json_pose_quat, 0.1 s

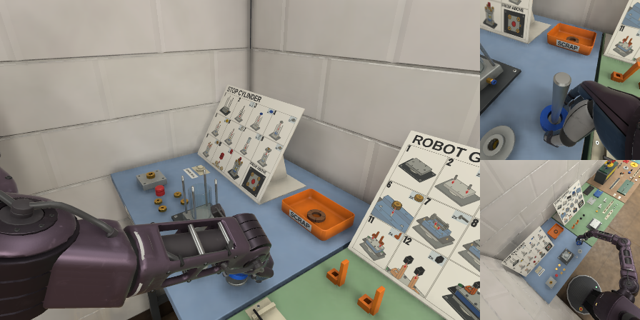R 491 -327 874, -26 46 -85, 96 3 -28, 30, tips 12 9 104, 12 65 105, 6 38 53, -8 35 47, -19 36 43. Base. Camera 275 -691 1328, 46 77 -44, 86 -52 -1
{"arm": {"position": [0.491, -0.327, 0.874], "rotation": [0.268, -0.694, -0.664, -0.069], "gripper": 0.030, "thumb": [0.012, 0.009, 0.104], "index": [0.012, 0.065, 0.105], "middle": [0.006, 0.038, 0.053], "ring": [-0.008, 0.035, 0.047], "little": [-0.019, 0.036, 0.043]}, "base": [0.000, 0.000, 0.000]}

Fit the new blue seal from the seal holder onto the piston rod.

{"arm": {"position": [0.488, -0.327, 0.873], "rotation": [0.231, -0.690, -0.678, -0.105], "gripper": 0.015, "thumb": [0.013, 0.023, 0.103], "index": [0.014, 0.052, 0.103], "little": [-0.018, 0.036, 0.042]}}
